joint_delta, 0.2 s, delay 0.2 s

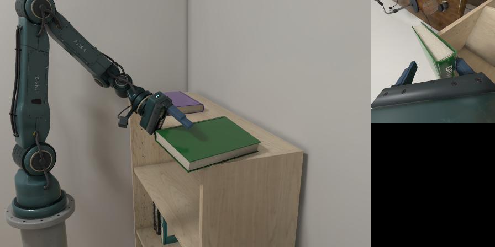R joints -20 3 139 55 6 153, 364 -109 1104, 53 -67 -52, -12 55 -83, 86. Camera 25 -1016 1438, 34 89 -30, 93 -36 0

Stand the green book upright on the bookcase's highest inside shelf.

R528468469489519436468
